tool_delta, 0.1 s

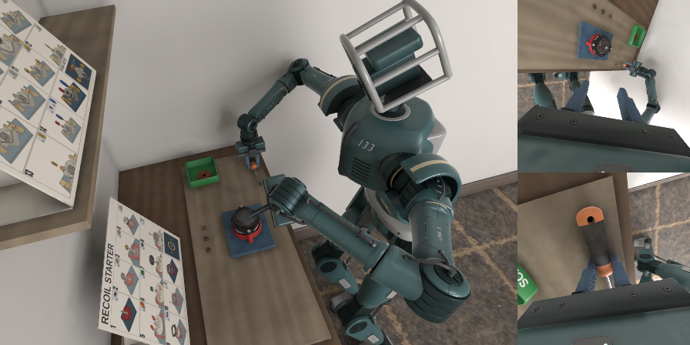R -122 1006 1169, -1 100 0, 97 1 24, 27. L -30 687 643, -18 76 63, -18 -65 74, 52. Base. Camera 1030, -6 67 74, 100 10 0

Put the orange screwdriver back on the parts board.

R499499500500500500474 L500500500
